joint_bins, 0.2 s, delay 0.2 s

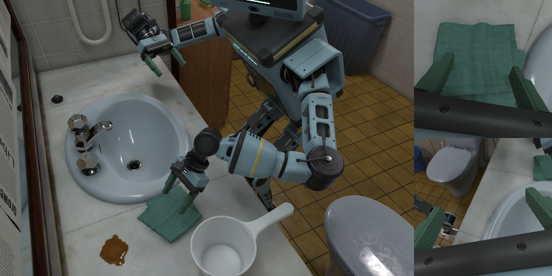R joints 99 23 -39 98 -66 88 -47, 464 -20 1053, -31 80 -51, 89 44 13, 110. L joints 95 61 -62 107 -130 77 56, 612 373 864, 58 13 -81, 21 -98 0, 76. Torso joints 334. Camera 760 892 1631, -31 -65 -69, -91 42 1

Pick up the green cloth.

128 128 128 128 128 128 128 255 124 127 127 124 124 123 129 176 128
